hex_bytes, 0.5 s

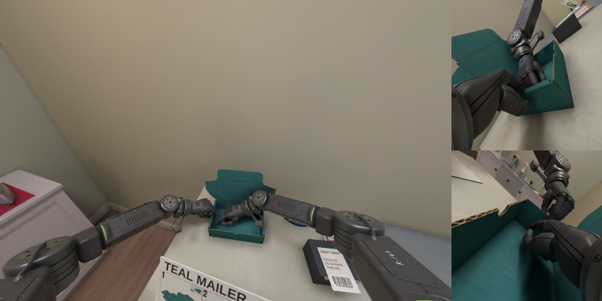R 9 647 375, -25 97 -7, -97 -25 8, 0, tips 28 66 79, 25 97 100, 5 34 54, -8 31 50, -18 32 46. L -59 602 385, 39 91 13, -86 41 -29, 0, tips 10 -34 102, 14 -49 105, 6 -37 52, -9 -36 47, -19 -36 43. Base. Camera 1450, 0 56 83, 100 0 0

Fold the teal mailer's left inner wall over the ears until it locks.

88A7D481F8C2796A4EFFF8008008007F47CE80E800800800800800800800800800800800800800800800FFF800800800800800800800800800800800800800800800800800800
